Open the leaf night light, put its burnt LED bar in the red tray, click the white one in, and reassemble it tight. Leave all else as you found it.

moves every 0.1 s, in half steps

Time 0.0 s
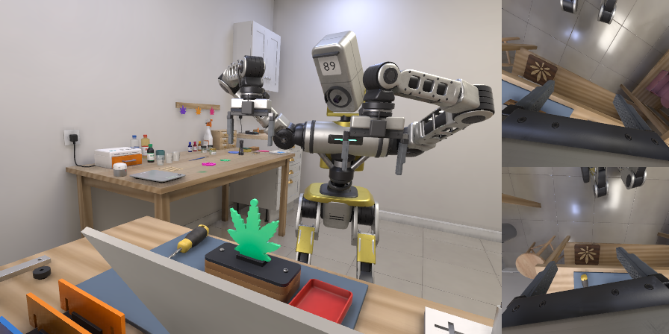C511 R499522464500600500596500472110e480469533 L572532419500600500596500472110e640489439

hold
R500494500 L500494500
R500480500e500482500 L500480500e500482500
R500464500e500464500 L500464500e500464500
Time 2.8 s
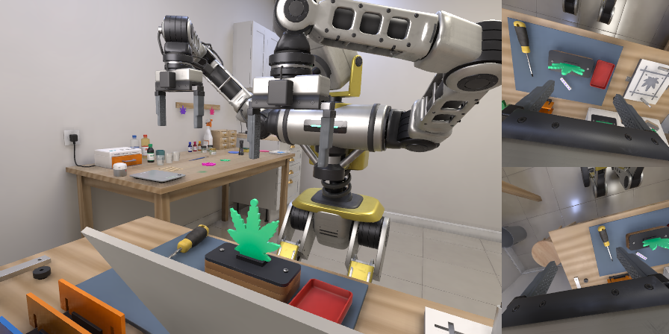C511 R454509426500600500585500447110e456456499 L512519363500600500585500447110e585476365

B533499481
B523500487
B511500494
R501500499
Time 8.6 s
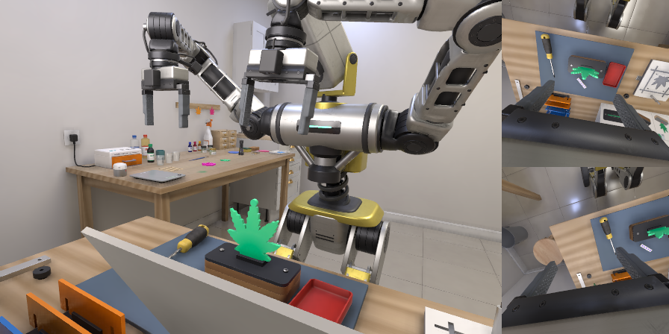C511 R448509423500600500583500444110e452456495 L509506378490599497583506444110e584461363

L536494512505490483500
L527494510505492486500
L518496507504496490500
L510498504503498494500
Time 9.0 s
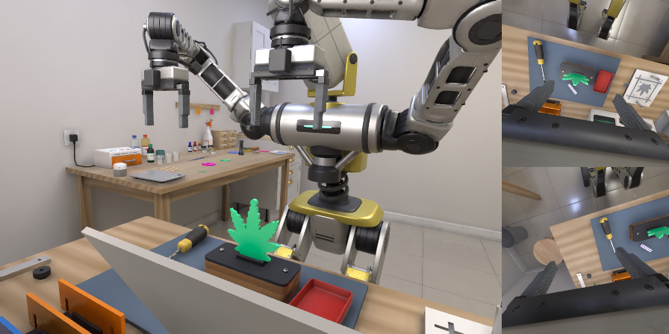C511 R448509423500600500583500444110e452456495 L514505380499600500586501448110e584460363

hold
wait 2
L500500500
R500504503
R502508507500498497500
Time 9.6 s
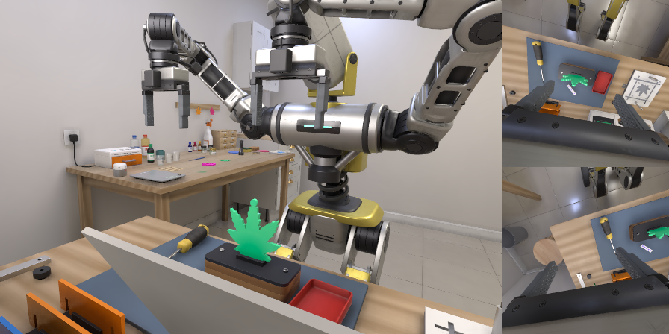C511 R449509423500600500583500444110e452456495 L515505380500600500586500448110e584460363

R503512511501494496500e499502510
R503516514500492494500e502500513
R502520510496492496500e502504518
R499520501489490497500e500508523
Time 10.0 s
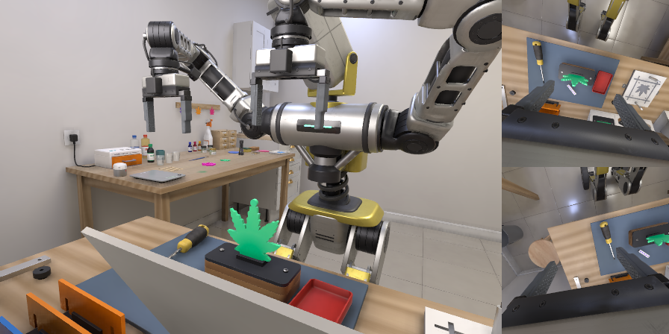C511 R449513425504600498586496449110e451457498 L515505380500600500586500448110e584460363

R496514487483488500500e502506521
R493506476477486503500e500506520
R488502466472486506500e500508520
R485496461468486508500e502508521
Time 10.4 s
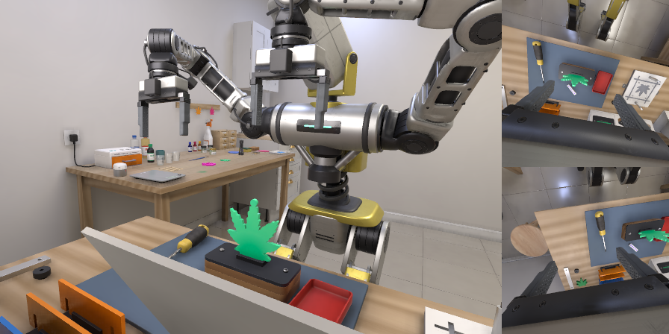C511 R447514419502597478592490461110e452459503 L515505380500600500586500448110e584460363

R485488455465486510500e502508521
R485482449461486515500e502508521
R485476446459484516500e500510523
R485466446455482518500e500512523
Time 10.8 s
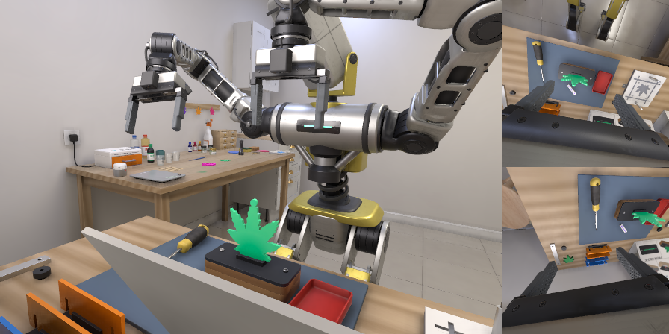C511 R444510409496588454596490473110e452460506 L515505380500600500586500448110e584460363

R485458446454480519500e502512524
R489448448452480523500e502512524
R492440451449480526500e502514524
R497432455448480528500e500516525
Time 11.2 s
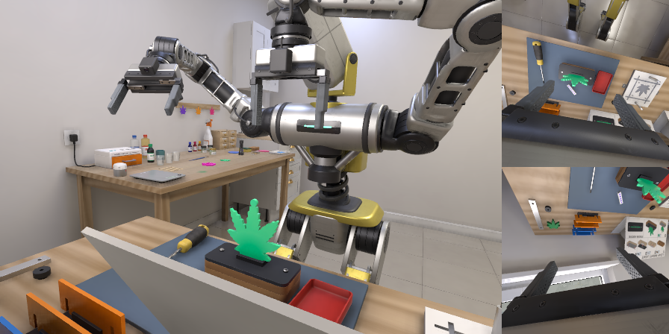C511 R442499398492565424600501490110e452463511 L515505380500600500586500448110e584460363

R501422459445480531500e500516523
R505414466444478532500e499518524
R511404477441478535500e500520525
R513398490438482541500
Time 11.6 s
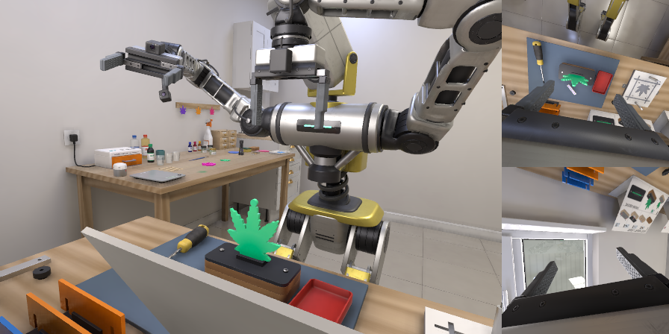C511 R443480392494526404597524501110e452466516 L515505380500600500586500448110e584460363

R506392508434484550500
R489392531432488567500e485562536
R471412550433498583500e482576536
R470442554439508591500e476588524
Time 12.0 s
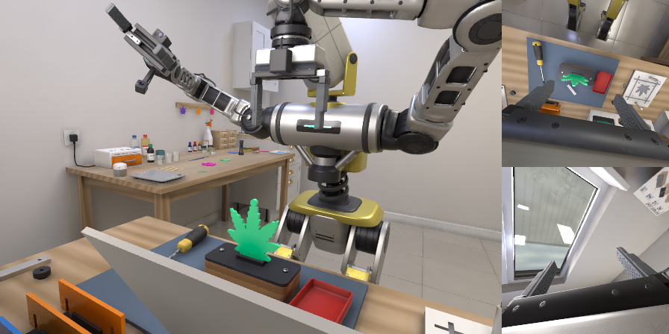C511 R440459400501472404566572479110e448483524 L515505380500600500586500448110e584460363

R477468547448516591500e470598510
R495486537452518590500e469598495
R520500522452516590500e466596481
R545510511450514588500
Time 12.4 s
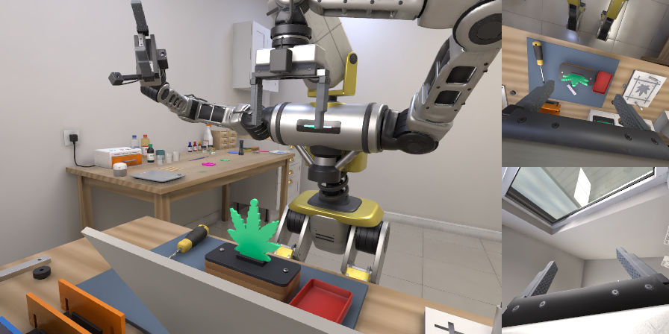C511 R442457406516447417514585449110e443498523 L515505380500600500586500448110e584460363

R571518502448512588500e465584450
R589524497446510587500e469572440 Le499502499
R602524496448506586500e472552434
R606524494449504584500e475534434
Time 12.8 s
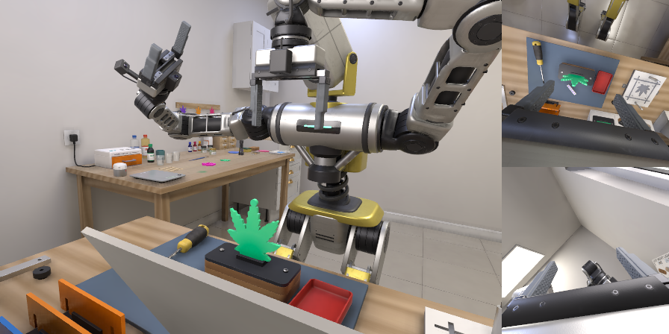C511 R464463405554440441461544419110e435515507 L515505380500600500586500449110e584460363

R599528496450504583500e479516438
R590534493453502580500e482504441
R585542490457498578500e484492442
R579552488460496578500e485478446
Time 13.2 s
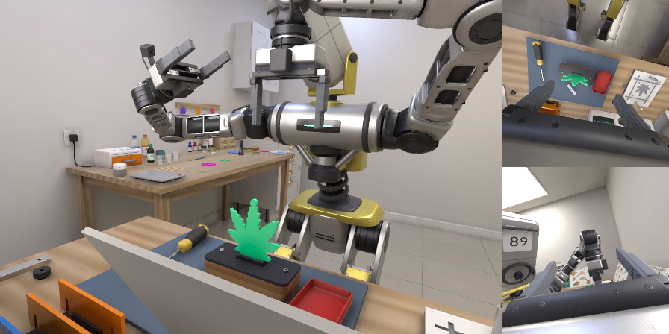C511 R480470404580459457451495413110e433515498 L515505380500600500586500448110e584460363

R570562485462496577500e488474449
R562568482463494578500e491470446
R552574481466490578500e492464451
R536576480469490575500e498460453
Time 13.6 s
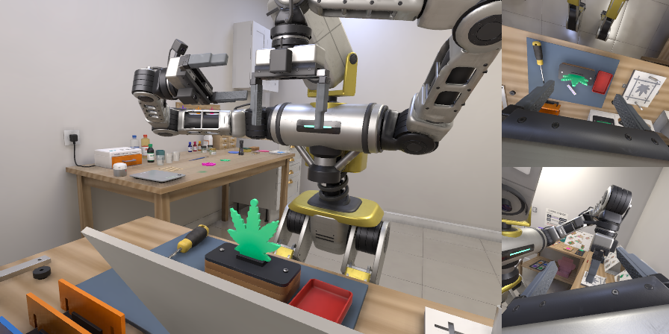C511 R493485400595500469473448419110e431508487 L515505380500600500586500448110e584460363

R521578478471488575500e499458458
R507576479474488575500e502450460
R493572479477486572500e505450463
R481566482480484570500e507450470
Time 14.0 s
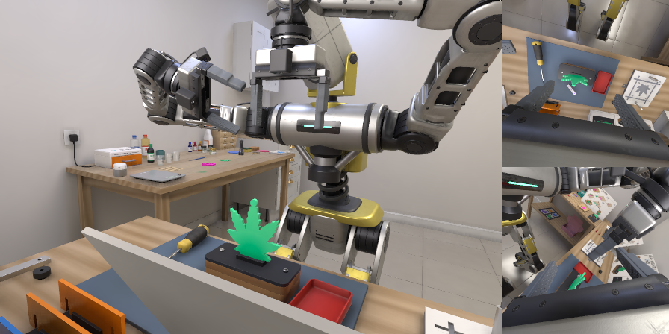C511 R494500396586544474515430431110e431499478 L515505380500600500586500448110e584460363

R472564486484480571500e509450470
R463560495488476569500e512448470
R458554503493474568500e512454476
R452546509498474565500e514456477
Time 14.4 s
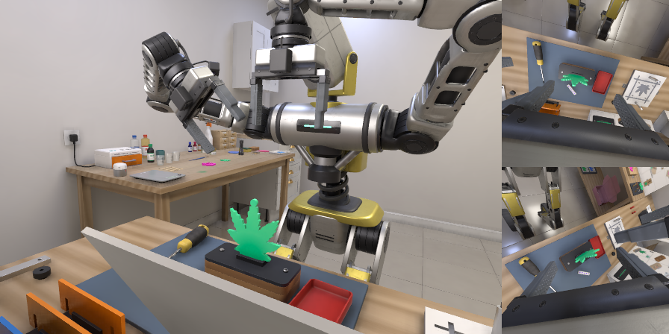C511 R485513395558579482560443443110e433489472 L515505380500600500586500448110e584460363

R448536511501474562500e515458479
R445524514504474557500e517460480
R446514515508478549500e515464484
R449508512508482544500e515468487
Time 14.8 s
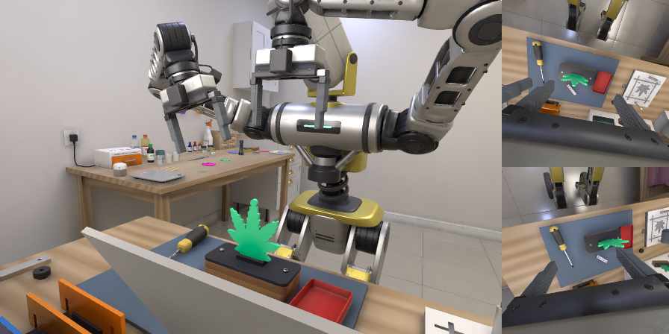C511 R474517398525597493585474455110e436481469 L515505380500600500586500448110e584460363

R455502512508484538500e513472490
R462498510508486532500e511478491
R469496509506490525500e510482493
R475496506505494518500e508486494
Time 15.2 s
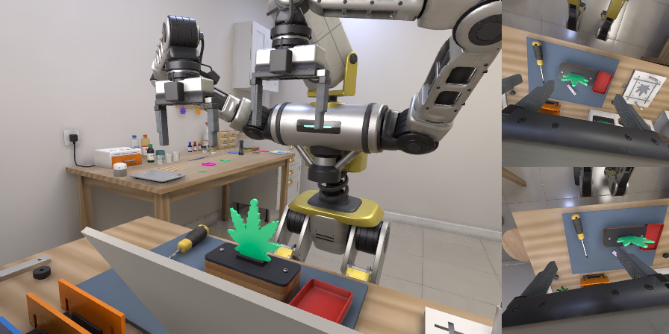C511 R466517400504600499593496462110e439476467 L515505380500600500586500448110e584460363

R485496504503496511500
R492498503503498506500
hold
hold
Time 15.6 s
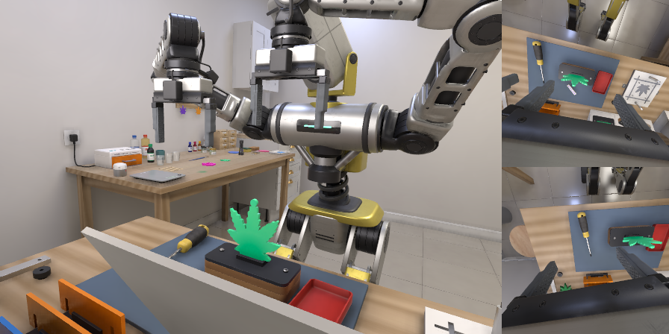C511 R464517400500600500593500464110e439474467 L515505380500600500586500448110e584460363

hold
hold
hold
R503500500
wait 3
R500538500500500500460
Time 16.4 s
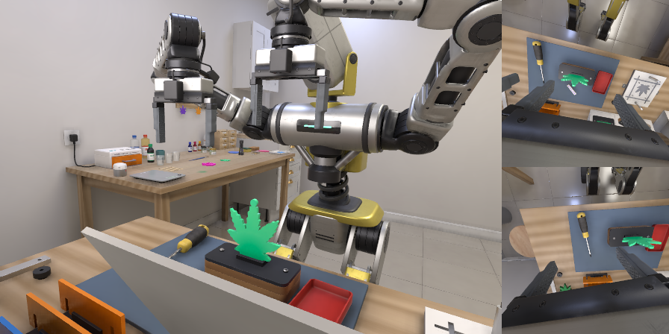C511 R465517400500600500593500464110e439474466 L515505380500600500586500448110e584460363

R500574500500500500460
R497598500500502500460
R497602500499502501484e486536500
R500606500e487536499
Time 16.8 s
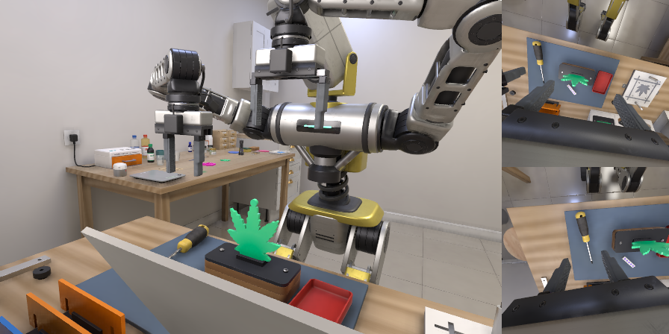C511 R464538400499600500593501463058e436484466 L515505380500600500586500448110e584460363

R500604500e490536493
R500596500e491536492
R500580500e493532493
R500546500e496520496
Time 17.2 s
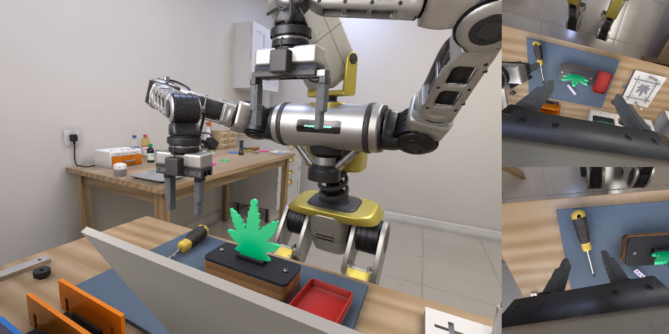C511 R465555400500600500593500463058e435489465 L515505380500600500586500448110e584460363

R500514500e497506503
R500500500e499500504
Re500500500
hold
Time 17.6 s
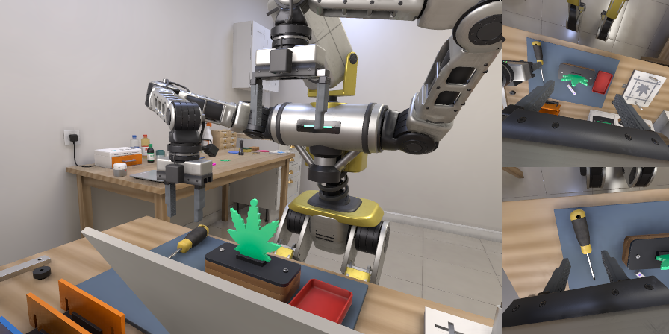C511 R465557400500600500593500463058e434490465 L515505380500600500586500448110e584460363

R500504500
R500528500
R500552500
R500566500
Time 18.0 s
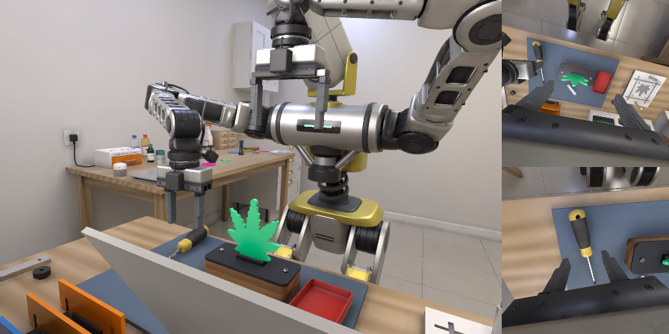C511 R465563400500600500593500463058e434493464 L515505380500600500586500448110e584460363

R500568497
R501558499
R500542500
R500522500
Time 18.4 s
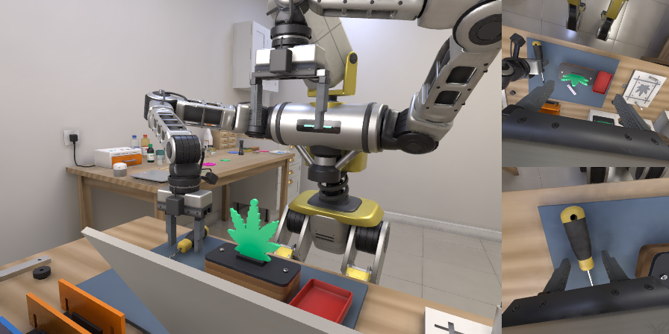C511 R465575400500600500593500463058e434498461 L515505380500600500586500448110e584460363

R500508500
hold
hold
R500500500500498500460
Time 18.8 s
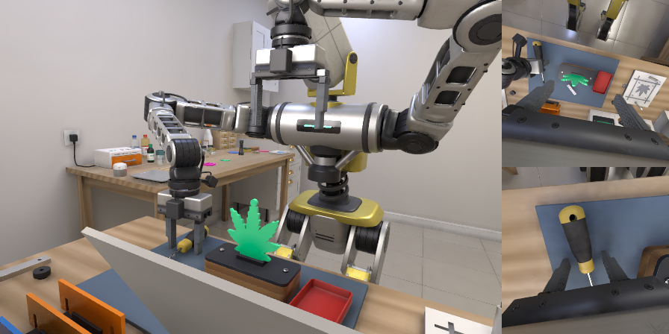C511 R465576400500600500593500463056e434499461 L515505380500600500586500448110e584460363

R500500500500498500460
R500500500500500500460
hold
hold
hold
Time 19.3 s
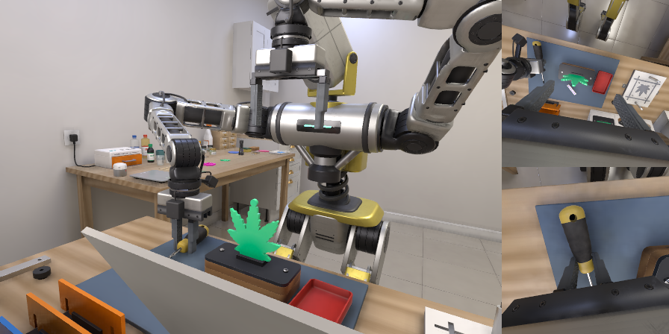C511 R465576400500600500593500463026e434499461 L515505380500600500586500448110e584460363

R500466500e500476508 L500500500500500500460
R500434500500502497500 L500500500500500500460
R506422500503510489500 L500498500500500500461
R510434501508518477500
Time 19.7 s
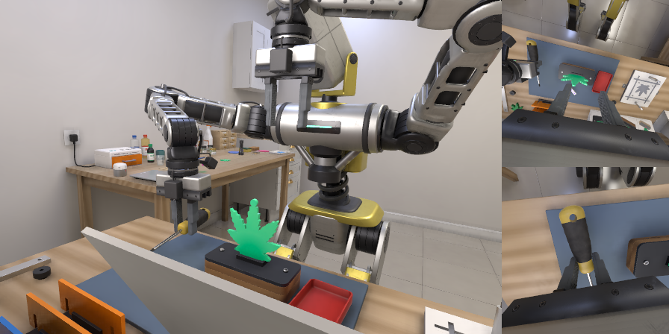C511 R465564400505600501591496459026e434494464 L515505380500600500586500448051e584460363

R510448501510522473500
R511462500510522473500
R511470500510522473500
R510474498510524473500
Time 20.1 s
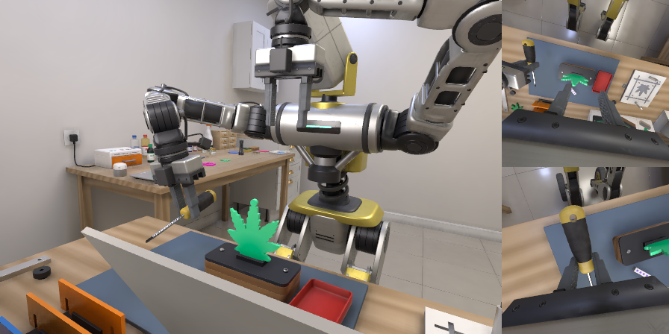C511 R468556400526596506581482444026e433494466 L515505380500600500586500448051e584460363

R510476498508524472500
R511478500508524472500
R510478498510522473500
R511478497510522473500
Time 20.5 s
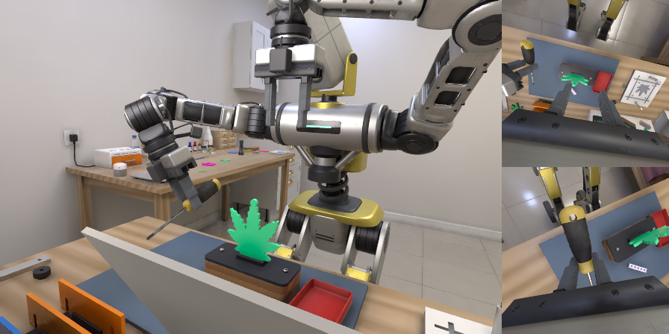C511 R470550400548587505563470428026e432497468 L515505380500600500586500448051e584460363

R511478497508524472500
R510476498508524472500e497504511
R510476498510522473500
R508476497510522473500
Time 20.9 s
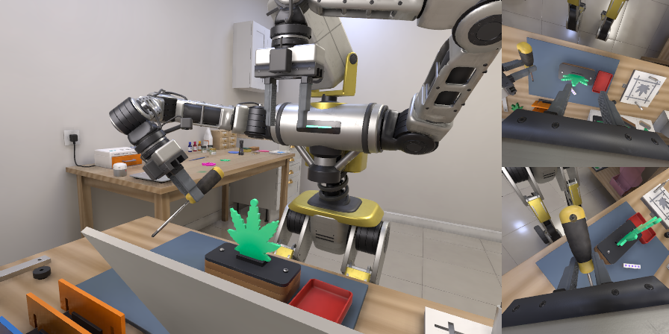C511 R472546399563577502545465418026e432497470 L515505380500600500586500448051e584460363

R510476496509524470500
R510476496509524470500
R510476496510522473500
R510476496510522473500
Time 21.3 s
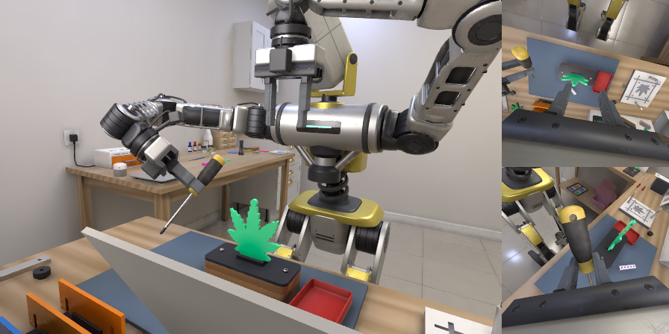C511 R474541398578563495523464409026e431500473 L515505380500600500586500448051e584460363

R510478496510524473500
R511480494508524472500
R513480493508524472500
R513480493510522473500
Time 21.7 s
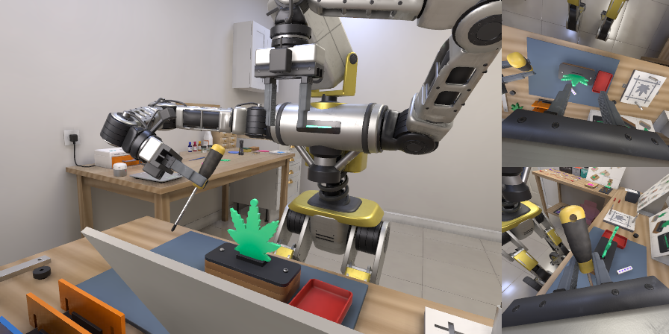C511 R477536397588544483496469405026e431504478 L515505380500600500586500448051e584460363

R514482491510522473500
R514484491508524472500 L497500503
R517486491508524472500 L475500512
R517488491508524472500 L447500523
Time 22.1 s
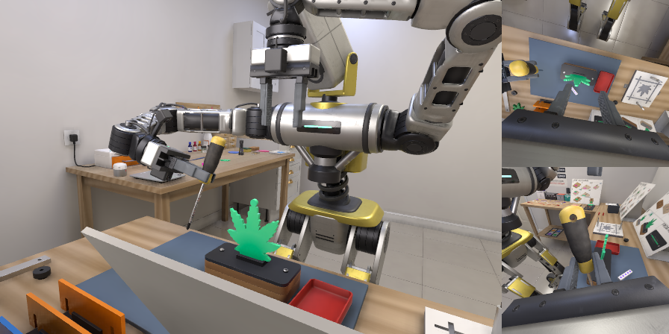C511 R480533395591529471477477405026e430507482 L511505381500600500586500449051e582460364

R515488490510522473500e500508523 L425500531
R515488490510522473500e500506523 L420498534
R517490488510524473500 L418498535
R515492490510524473500 L418498535
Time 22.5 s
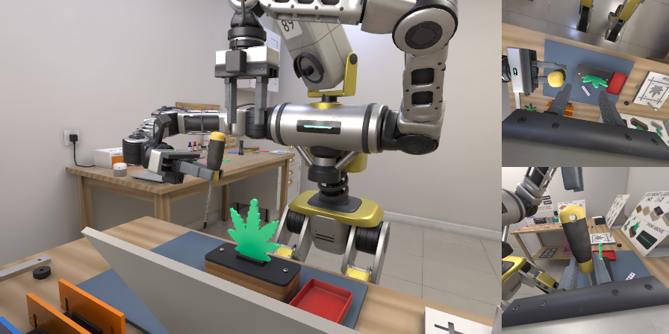C511 R484531393589514457458491410026e431509487 L494504388500600500586500448051e565460371

R514490491507520476500 L428498531
R511492494505516480500 L442500525499500501500e447504543
R507494496504510487500 L468500513
L487500504
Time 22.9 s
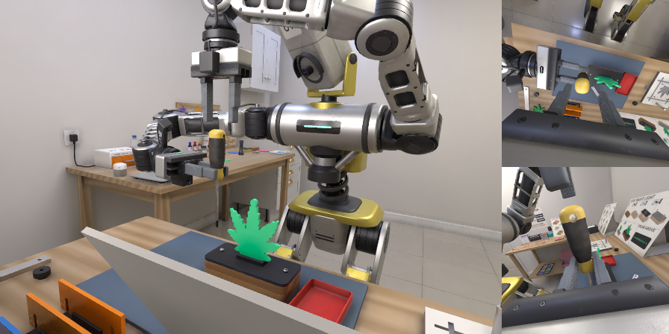C511 R486529392585505448448500414026e431511490 L484504393500600500586500449051e554462380

L499500499
L500500500500500500500
hold
L500504500
L500522500
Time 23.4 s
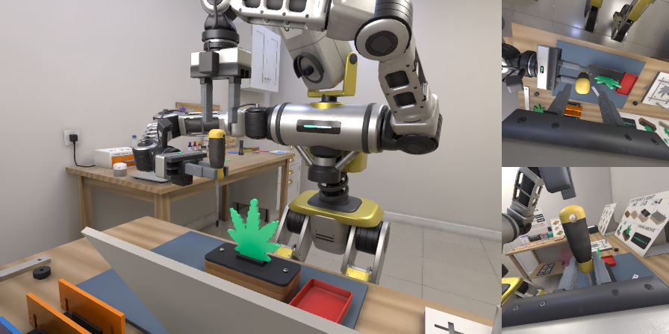C511 R485529392586505448448500414026e431511490 L484505393500600500586500448051e553462379

L500542500
L500558500
L500564497
L500556497
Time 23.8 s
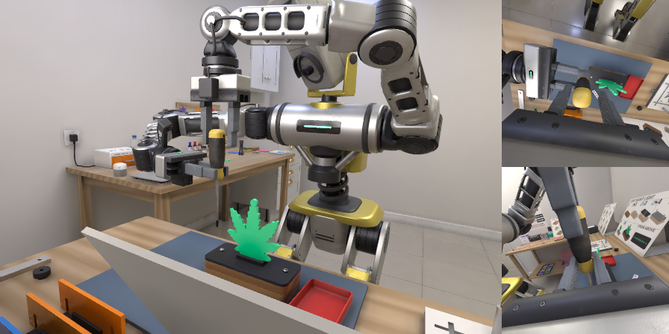C511 R485529392586505448448500414026e431511490 L484517393500600500586500449051e553466376

L500542500e500510492
L501522501
hold
L500500500
hold
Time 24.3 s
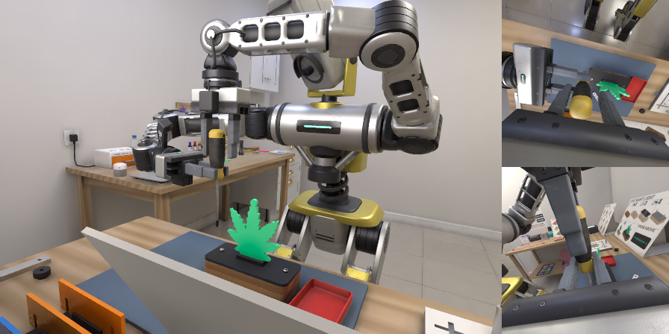C511 R486529392586505448448500414026e431511490 L484521393500600500586500449051e553467374

L500500500500500500460
L500500500500500500460
L500500500500500500460
L503500497499500499490
L503500497499500499490
L503500497499500499490
